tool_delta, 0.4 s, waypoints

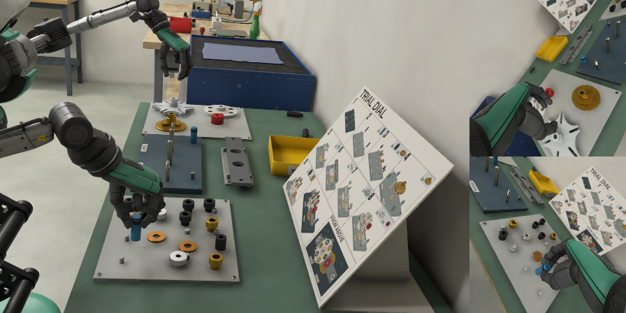R -136 445 712, -1 100 2, 85 0 53, 9, tips 15 36 124, 24 61 125, 6 60 125, -10 40 59, -21 40 54. L -156 367 1438, 0 100 0, -93 0 37, 35, tips 15 -21 124, 23 -72 125, 6 -72 125, -10 -40 66, -22 -39 60. Base. Camera 505, 3 40 92, 100 -9 0

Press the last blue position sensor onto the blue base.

R563567490500500500491t502516494i498492497m500492496r499502497l500502497 L499500500500500500499t500500500i499500500m501499500r500501502l500500500 B500500500
